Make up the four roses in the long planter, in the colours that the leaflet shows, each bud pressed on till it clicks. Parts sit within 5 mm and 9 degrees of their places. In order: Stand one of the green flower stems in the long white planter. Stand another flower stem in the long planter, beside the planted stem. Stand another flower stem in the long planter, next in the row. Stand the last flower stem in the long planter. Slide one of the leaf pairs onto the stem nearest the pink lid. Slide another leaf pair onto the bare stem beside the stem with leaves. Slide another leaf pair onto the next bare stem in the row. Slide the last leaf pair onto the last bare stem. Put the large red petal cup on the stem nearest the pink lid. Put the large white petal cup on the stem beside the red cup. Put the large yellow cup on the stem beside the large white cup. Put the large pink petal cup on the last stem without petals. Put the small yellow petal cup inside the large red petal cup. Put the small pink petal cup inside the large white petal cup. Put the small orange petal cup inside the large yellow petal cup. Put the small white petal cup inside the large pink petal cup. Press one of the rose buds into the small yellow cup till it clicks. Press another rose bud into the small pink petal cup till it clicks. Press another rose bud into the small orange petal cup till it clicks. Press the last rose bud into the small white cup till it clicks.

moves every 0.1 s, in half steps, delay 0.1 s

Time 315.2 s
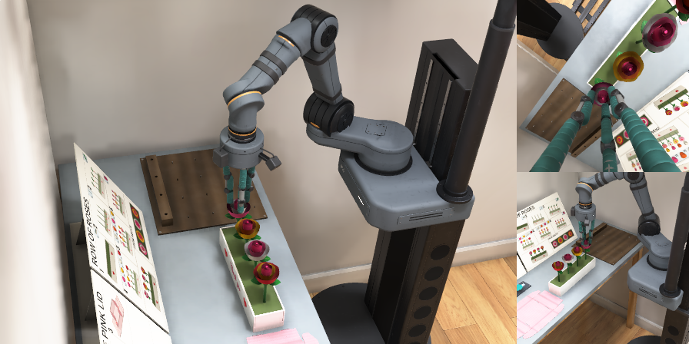C540 R492794576500600500518500402031e530696615

hold
hold
R499480504
R497464516500500500539
R491462549
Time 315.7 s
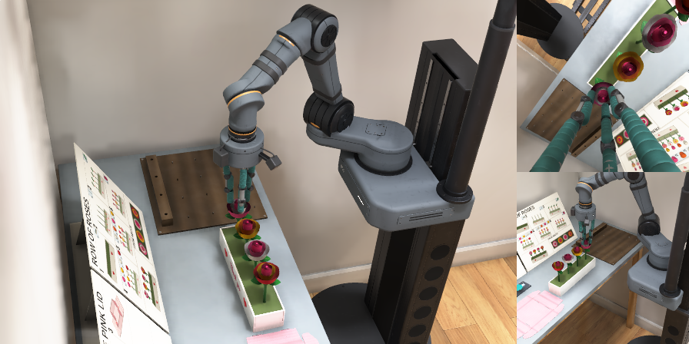C540 R492791577500600500518500402031e531695616

R485472587
R481478608
R480482610
R482484601502500498500
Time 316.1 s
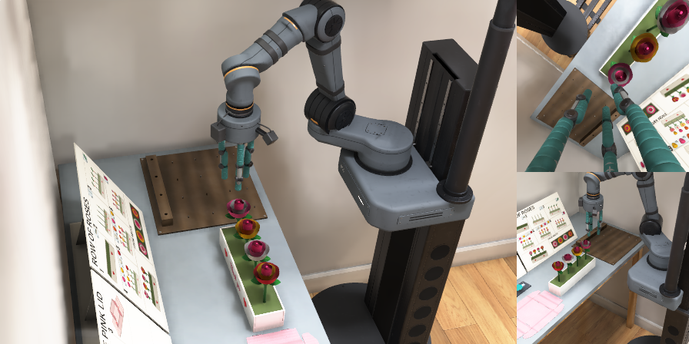C540 R488785595499600499518499402054e536693629

R485488587
R488490563
R492494545
R496496530
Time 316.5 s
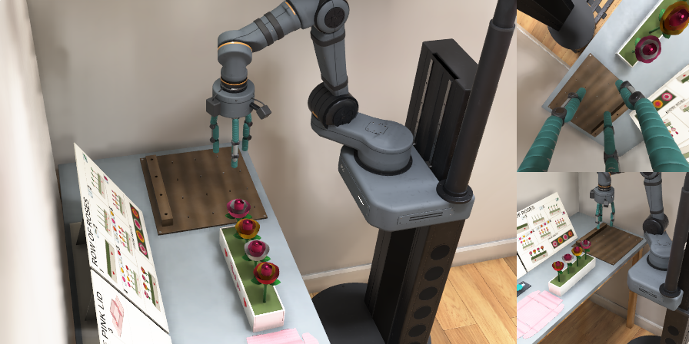C540 R485782613500600500518500402070e538693635

R496498518
R498498510
hold
hold
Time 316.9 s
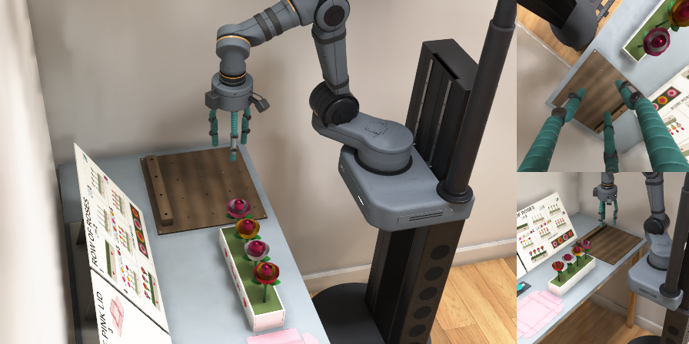C540 R485782616500600500518500402070e538693636

hold
hold
hold
hold
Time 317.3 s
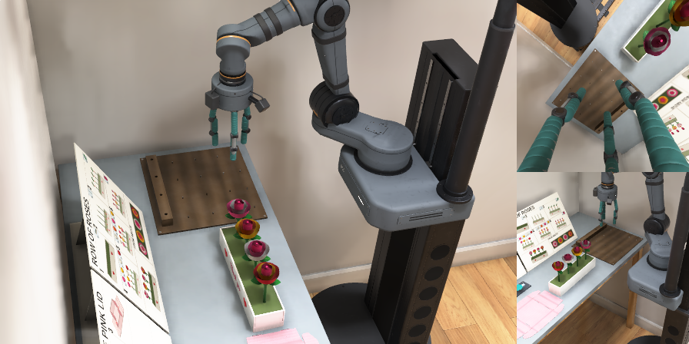C540 R485782616500600500518500402070e538693636

hold
hold
hold
hold
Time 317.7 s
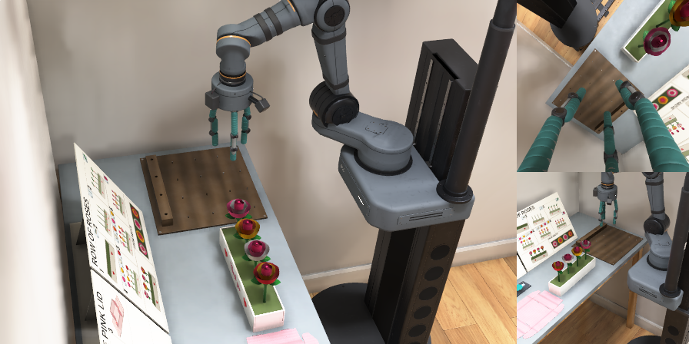C540 R485782616500600500518500402070e538693636

done
